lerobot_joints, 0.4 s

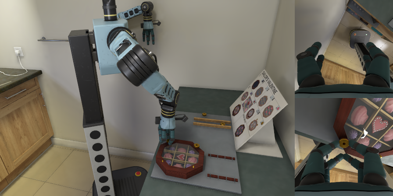R joints 45 95 -97 134 -124 55 -35, 209 -341 64, -9 1 -100, -11 -99 0, 18, tips 18 -17 131, 19 18 131, -19 4 127, -19 -7 127. L joints 101 94 -78 130 -76 108 -52, 322 359 376, 0 0 -100, 0 -100 0, 106, tips 19 61 131, 19 -61 131, -19 -61 131, -19 61 131. Torso joints 842. Base. Camera -32 -1072 662, 20 87 -44, 97 -24 -4
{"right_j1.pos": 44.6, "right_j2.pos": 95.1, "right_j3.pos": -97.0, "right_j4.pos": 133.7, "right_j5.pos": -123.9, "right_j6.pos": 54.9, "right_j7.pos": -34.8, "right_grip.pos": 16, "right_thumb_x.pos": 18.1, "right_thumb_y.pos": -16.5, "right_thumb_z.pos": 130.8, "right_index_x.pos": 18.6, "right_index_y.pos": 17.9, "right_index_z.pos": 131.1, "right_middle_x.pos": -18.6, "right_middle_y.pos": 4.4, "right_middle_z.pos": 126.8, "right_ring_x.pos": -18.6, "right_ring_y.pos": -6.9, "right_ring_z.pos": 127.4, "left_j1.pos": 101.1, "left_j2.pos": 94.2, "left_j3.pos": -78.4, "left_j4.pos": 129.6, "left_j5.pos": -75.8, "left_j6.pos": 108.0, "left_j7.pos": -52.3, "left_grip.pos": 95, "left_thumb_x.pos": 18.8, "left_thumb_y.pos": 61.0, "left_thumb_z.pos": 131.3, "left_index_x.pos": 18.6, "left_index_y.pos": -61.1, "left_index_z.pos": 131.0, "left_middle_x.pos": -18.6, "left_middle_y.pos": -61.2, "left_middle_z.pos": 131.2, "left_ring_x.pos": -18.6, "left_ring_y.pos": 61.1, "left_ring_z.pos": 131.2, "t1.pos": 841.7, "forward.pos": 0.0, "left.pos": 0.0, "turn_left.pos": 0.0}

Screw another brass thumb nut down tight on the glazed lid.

{"right_j1.pos": 44.5, "right_j2.pos": 95.5, "right_j3.pos": -96.9, "right_j4.pos": 133.8, "right_j5.pos": -123.0, "right_j6.pos": 49.7, "right_j7.pos": 22.3, "right_grip.pos": 3, "right_thumb_x.pos": 18.2, "right_thumb_y.pos": -1.6, "right_thumb_z.pos": 125.1, "right_index_x.pos": 18.6, "right_index_y.pos": -5.4, "right_index_z.pos": 121.1, "right_middle_x.pos": -18.6, "right_middle_y.pos": -6.4, "right_middle_z.pos": 120.7, "right_ring_x.pos": -18.6, "right_ring_y.pos": 4.3, "right_ring_z.pos": 121.9, "left_j1.pos": 101.1, "left_j2.pos": 94.4, "left_j3.pos": -78.4, "left_j4.pos": 129.7, "left_j5.pos": -75.8, "left_j6.pos": 108.0, "left_j7.pos": -52.3, "left_grip.pos": 95, "left_thumb_x.pos": 18.9, "left_thumb_y.pos": 60.8, "left_thumb_z.pos": 131.3, "left_index_x.pos": 18.6, "left_index_y.pos": -61.2, "left_index_z.pos": 130.9, "left_middle_x.pos": -18.6, "left_middle_y.pos": -61.4, "left_middle_z.pos": 131.2, "left_ring_x.pos": -18.6, "left_ring_y.pos": 60.7, "left_ring_z.pos": 131.1, "t1.pos": 841.7, "forward.pos": -0.1, "left.pos": -0.1, "turn_left.pos": 0.0}
